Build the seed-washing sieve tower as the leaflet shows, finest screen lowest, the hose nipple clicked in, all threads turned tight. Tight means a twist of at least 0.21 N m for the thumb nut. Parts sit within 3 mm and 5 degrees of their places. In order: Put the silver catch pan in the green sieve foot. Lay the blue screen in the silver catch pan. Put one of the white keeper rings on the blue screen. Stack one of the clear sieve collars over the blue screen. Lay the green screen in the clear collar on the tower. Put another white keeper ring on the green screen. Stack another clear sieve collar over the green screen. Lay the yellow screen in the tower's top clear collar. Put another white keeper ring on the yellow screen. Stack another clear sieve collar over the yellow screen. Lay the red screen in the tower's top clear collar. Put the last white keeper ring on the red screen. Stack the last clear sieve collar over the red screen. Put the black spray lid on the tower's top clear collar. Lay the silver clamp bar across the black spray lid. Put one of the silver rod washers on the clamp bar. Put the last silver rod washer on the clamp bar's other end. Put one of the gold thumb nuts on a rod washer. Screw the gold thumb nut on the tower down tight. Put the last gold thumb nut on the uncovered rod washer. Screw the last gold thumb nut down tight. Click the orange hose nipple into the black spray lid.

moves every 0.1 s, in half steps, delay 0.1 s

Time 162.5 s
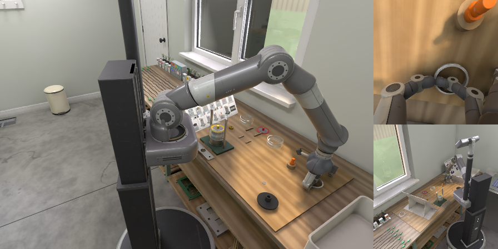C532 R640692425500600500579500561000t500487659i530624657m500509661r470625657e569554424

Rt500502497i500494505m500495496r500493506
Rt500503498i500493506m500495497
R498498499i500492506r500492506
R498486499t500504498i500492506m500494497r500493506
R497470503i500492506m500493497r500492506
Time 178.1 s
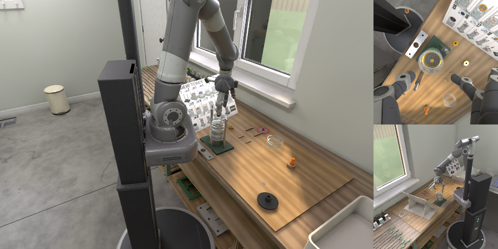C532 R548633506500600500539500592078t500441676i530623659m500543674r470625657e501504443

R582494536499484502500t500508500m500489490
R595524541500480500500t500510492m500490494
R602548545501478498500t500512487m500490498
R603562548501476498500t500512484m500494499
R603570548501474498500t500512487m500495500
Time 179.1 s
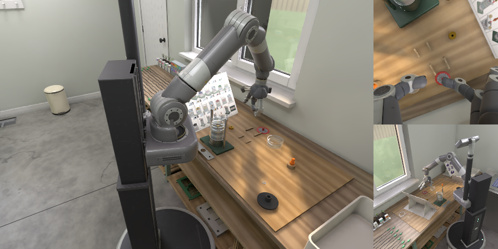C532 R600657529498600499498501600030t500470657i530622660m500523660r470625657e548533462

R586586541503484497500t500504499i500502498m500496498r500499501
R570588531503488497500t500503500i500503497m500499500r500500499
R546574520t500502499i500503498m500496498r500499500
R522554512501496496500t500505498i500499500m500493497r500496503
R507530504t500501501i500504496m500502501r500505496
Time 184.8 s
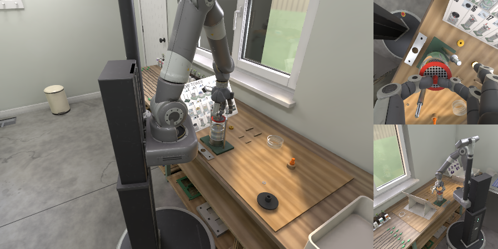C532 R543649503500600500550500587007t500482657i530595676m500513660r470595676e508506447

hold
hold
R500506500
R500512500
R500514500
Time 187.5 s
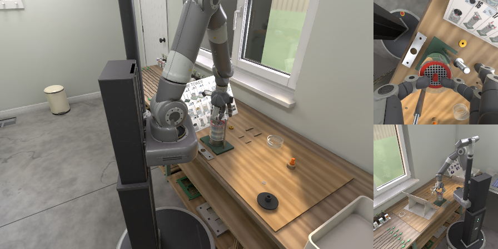C532 R542653503500600500550500587021t500476657i530597675m500520659r470597675e511507449

R498398499i500517490r500517490
R500384500i500515489m500499500r500515490
R500384500i500511491r500509492
R500392500i500509493r500509493
R500412500
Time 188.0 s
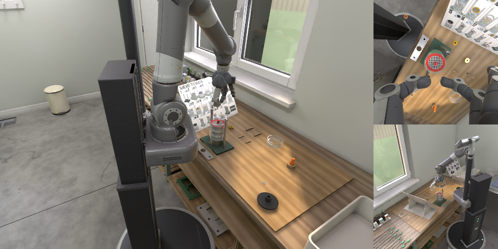C532 R542626503500600500550499587019t500478658i530619662m500520660r470619662e490502439

R502436501i500502498
R502462501r500501499
hold
R500498500i500504496
Ri500505496
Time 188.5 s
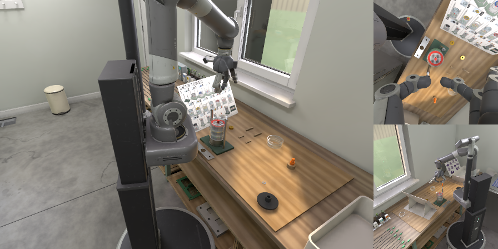C532 R542610503500600500550500587018t500478658i530621660m500520660r470624657e482501436

hold
B500500502
Ri500501499 B498500507
B496500514
B493500522
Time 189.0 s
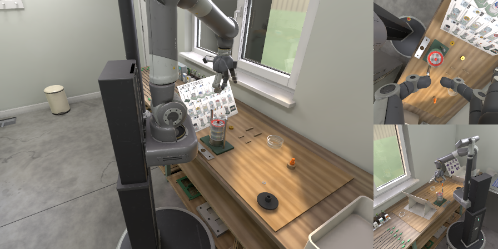C532 R542611504500600500549500587018t500478658i530625657m500520660r470625657e481501436

B491500529
B490500536
R498500499 B488500543
B486499549
R497498501500498500500 B484499555
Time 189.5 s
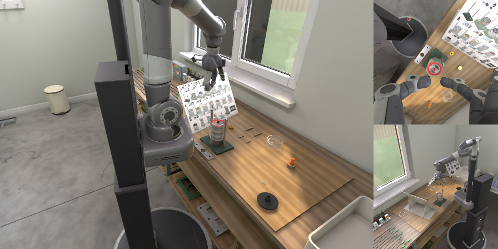C532 R527611511500600500539500592018t500478658i530625657m500520660r470625657e476501437

R497498501 B482499559
B481499564
B480499570
B479498574
B478498576
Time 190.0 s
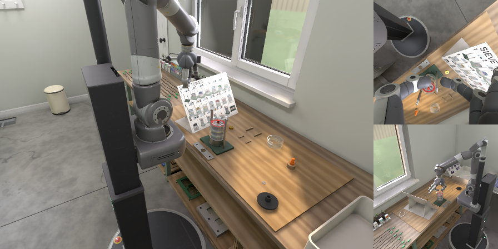C532 R497610520500600500515500599018t500478658i530625657m500520660r470625657e464501436

B477498578
B476498579
B476498581
R499500498 B476498582
B475498583
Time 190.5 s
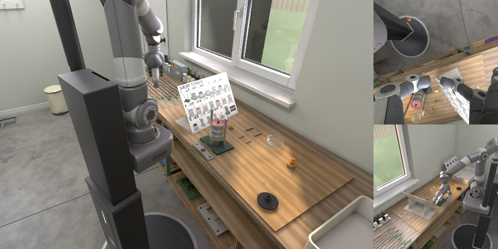C532 R456610521500600499485501599018t500478658i530625657m500520660r470625657e450501431

B476498582
B476498580
B477498578
B478498576
B479498572
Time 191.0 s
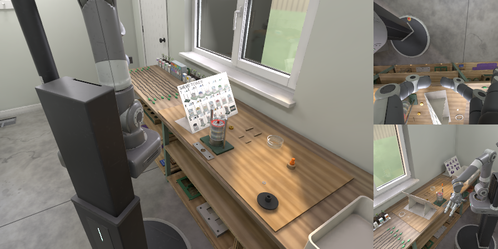C532 R416611508500600499455501589018t500478658i530625657m500520660r470625657e438501421

B480498568
B481498564
B483499559
B484499553
R502500502 B486499548
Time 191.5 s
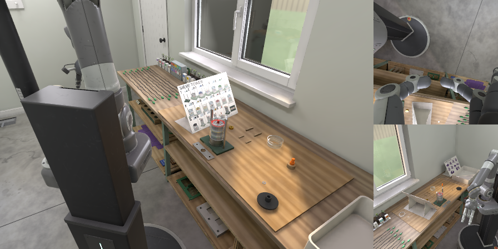C532 R389610491500600500435500576018t500478658i530625657m500520660r470625657e431501411

B488499542
B490499536
R502500502 B492499529
B494499522
B496499514
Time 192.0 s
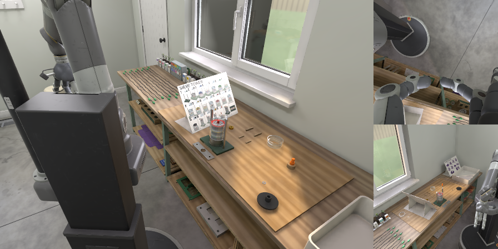C532 R372610475500600500423500564018t500478658i530625657m500520660r470625657e428501404

R502500502 B498499508
B504499503
B515499501
R502500504500502500500 B528499502
R501502506 B540500506
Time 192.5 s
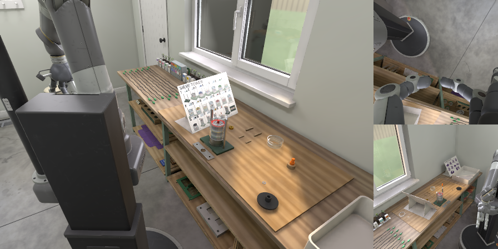C532 R371610475500600500422500562018t500478658i530625657m500520660r470625657e427501405

B549500507
B556500505
B560500505
B562501505
B560501504
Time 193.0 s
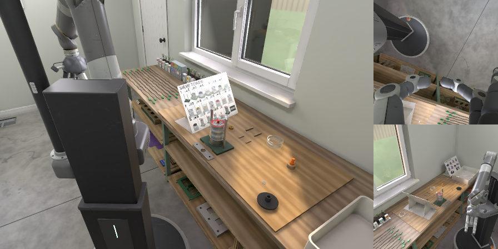C532 R372610503500600500422500563018t500478658i530625657m500520660r470625657e428501432

B556501503
B549501502
B540501501
B528501500
B515501500
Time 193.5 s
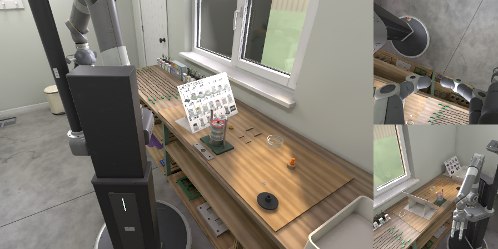C532 R371611531500600500422500562018t500478658i530625657m500520660r470625657e428501461

B504501496
B500501487
B502501474
B504501462
B506500451
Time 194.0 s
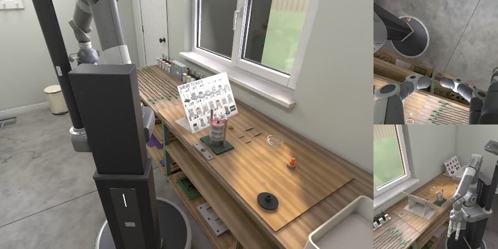C532 R374610537500600500424500565018t500478658i530625657m500520660r470625657e428501465

R502500500 B507500443
B507500436
R502500502 B507500430
B508500426
B509500424
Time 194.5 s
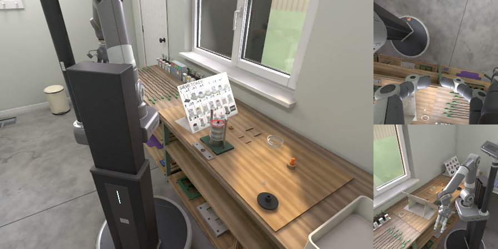C532 R395611552500600500440500580018t500478658i530625657m500520660r470625657e432501469

B509500424
B509500426
B508500431
B507500437
B506500445
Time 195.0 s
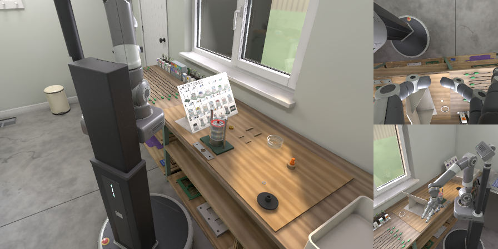C532 R426611563500600500465500593018t500478658i530625657m500520660r470625657e438501473

B506500455
B504500467
B503501478
R497500499 B501501491
hold
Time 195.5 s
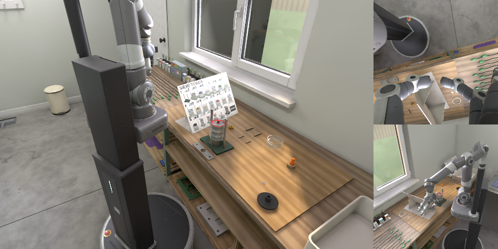C532 R443611565500600500480500598018t500478658i530625657m500520660r470625657e442501475

hold
hold
hold
R510508508 B500500500
R523518516500502500500
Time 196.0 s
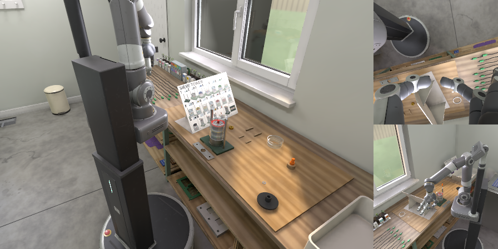C532 R443611565500600500480500598018t500478658i530625657m500520660r470625657e442501475

R543536532500506500500
R562550545500510500500
R577564557500514500500
R584570564500516500500
R588572567502520499500
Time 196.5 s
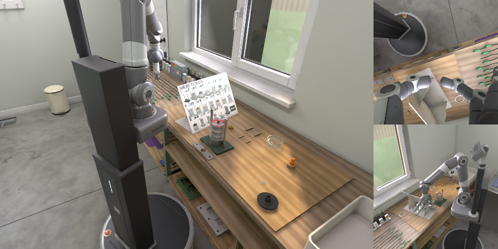C532 R456622575500600499487501599018t500478658i530625657m500520660r470625657e452503490

R589574565502522499500
R587574565503522501500
R588572567504522499500
R589572565503524498500
R588572564502524499500
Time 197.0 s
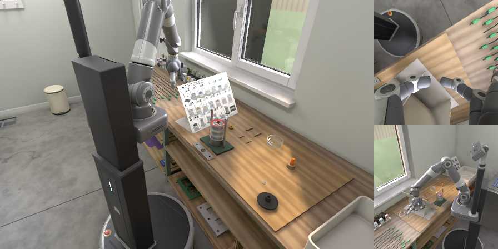C532 R480642593499600499507501600018t500478658i530625657m500520660r470625657e470514515

R588574567502524499500
R588572567503522498500
R588572567503522498500
R588572567503522498500
R588574567503520498500
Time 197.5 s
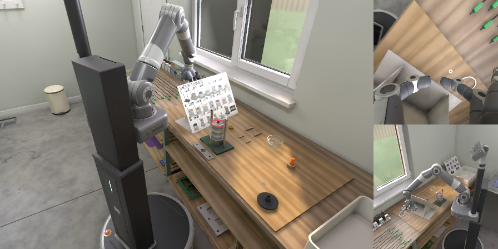C532 R504662611499600499529502596018t500478658i530625657m500520660r470625657e484534535

R588572567503516498500
R579566560502514499500
R568556551502512499500
R548542535
R526526521503502498500
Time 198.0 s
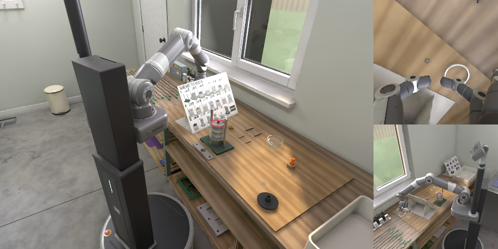C532 R526681627499600498543502590018t500478658i530625657m500520660r470625657e494563549

R509510511
hold
hold
R500500500
hold
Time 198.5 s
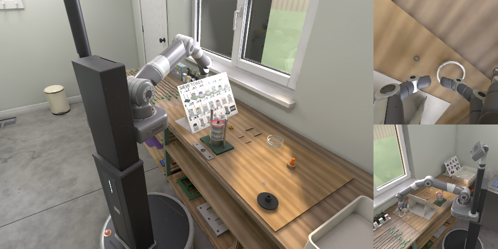C532 R530684630500600500544500590018t500478658i530625657m500520660r470625657e495568551

R504512502
R508524504
R507530503
R504530502
R501522502
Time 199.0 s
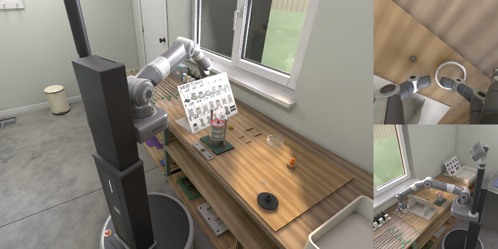C532 R531689631500600499544501590018t500478658i530625657m500520660r470625657e495572552

R500516500
R500506500
hold
hold
R500500500t500504500m500496500
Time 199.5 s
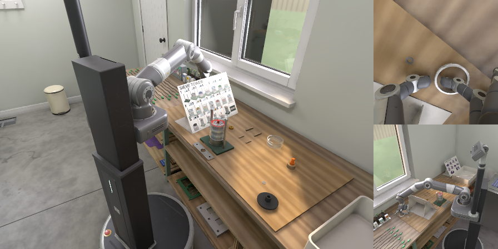C532 R531692631500600500544500590018t500478658i530625657m500520660r470625657e496575553

Rt500505500m500495500
Rm500495500
Rt500504500m500495500
Rt500504500m500495500
Rm500495500
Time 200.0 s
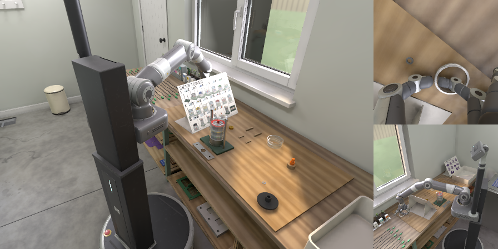C532 R531692631500600500544500590007t500483658i530625657m500514660r470625657e496575553

Rt500504500m500495500
Rt500504499m500495500
Rt500505499
Rt500500499m500499499
Rt500501498i500498502m500496497r500498501
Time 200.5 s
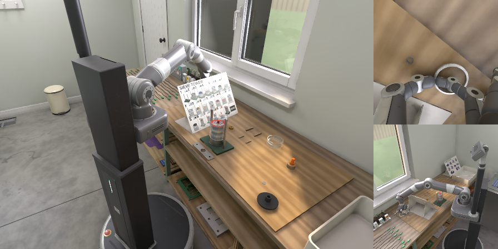C532 R531692631500600500544500590000t500487658i530625657m500509661r470625657e496575553

Rt500502498i500495504m500495497r500494505
Ri500494505r500493506
R500498500i500494505m500495498r500494505
R500486500t500504498i500492506r500492506
R500468500i500492506r500492506
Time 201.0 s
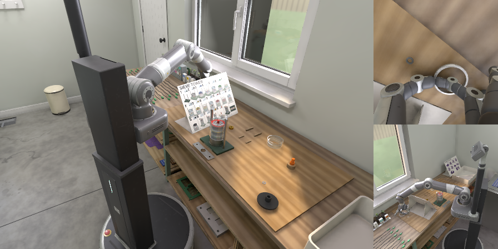C532 R531692631500600500544500590000t500487658i530619662m500508660r470617663e496575553

R500440500t500503498i500492506m500497498r500492505
R501416497t500503499i500492505r500492505
R501392494i500493504m500496498r500493504
R501380490i500495503r500493504
R501374483t500503498i500494504m500494497r500493504
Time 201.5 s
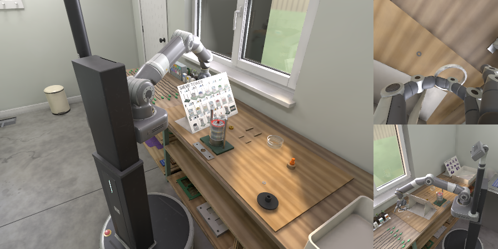C532 R531670630500600500544500590000t500487658i530606670m500508660r470606670e494562549

R499376474498502501500t500504498i500492504r500493504
R501378461i500494503m500492496r500494503
R502384448498502501500t500505497i500496502m500491495r500495502e491422443
R504392435498504501500i500496502r500496502
R505402422498504501500i500496502
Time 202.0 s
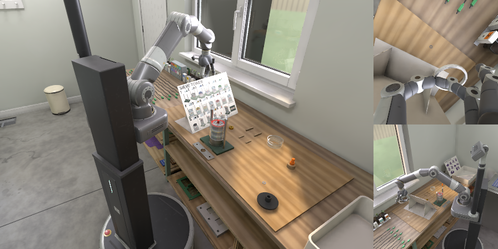C532 R531637620500600501545499589000t500487658i530599674m500508660r470597675e490541537

R504414408498506501500t500506496m500490494
R502426398498508501500i500498501
R504444387498508501500r500499500
R505460379497508502500
R508478375497510502500
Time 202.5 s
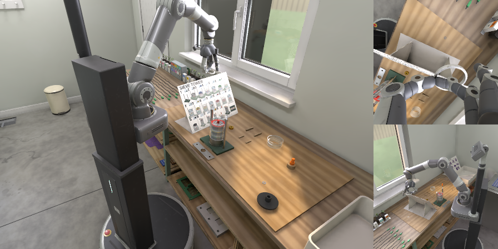C532 R532617593500600501551499586000t500487658i530595676m500508660r470595676e483519515

R507490373498510501500
R505502371498510501500
R504512372498512501500
R505520374498512501500
R506522376498510501500
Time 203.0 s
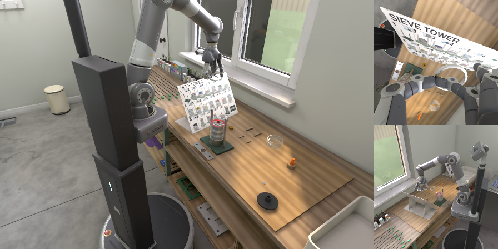C532 R534617558500600501559499581000t500487658i530595676m500508660r470594676e472507495

R505522374497510499500
R505522374497510499500t500505497m500492495
R504524377498510501500t500506497m500491495
R505528379498508501500
R505534379498508501500t500505497m500492495
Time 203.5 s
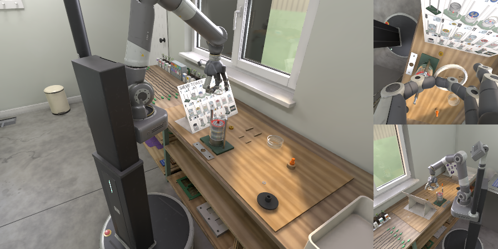C532 R535624524500600501566499575000t500487658i530595676m500508660r470594676e463503482

R504540384498506501500t500506497m500491495
R505548403497504499500t500505497
R503552426497504499500t500506497
R502546456m500490494
R501534480
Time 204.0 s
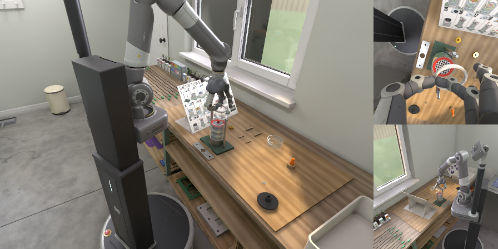C532 R536636498499600500570500571000t500487658i530595676m500508660r470594676e463503478

R501516494t500506496
Rt500504497i500499500m500493496
Rt500503498i500501499m500495497r500501500
Ri500504498r500504498
R500504500i500506497r500506498
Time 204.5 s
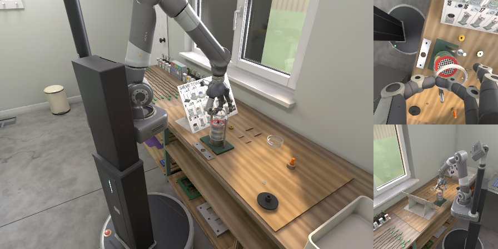C532 R536639496500600500570500571000t500487658i530595676m500508660r470595676e466503478

R498522501i500506497r500506497
R499542503
R499552503i500503499
R501550502
R500528500t500504498i500498501m500494497r500499501
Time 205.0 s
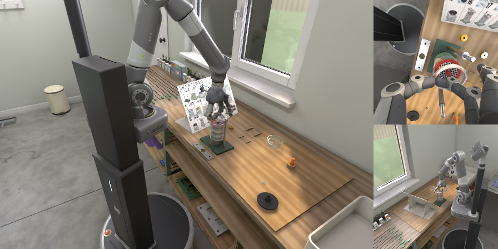C532 R536648497499600500570501571000t500487658i530602673m500508660r470601673e472505481

R499508498i500496502m500493496r500496502
Ri500496502r500495503
Rt500503498m500495497r500498501
R501500502i500501499r500501499
R501504502i500503498r500503498
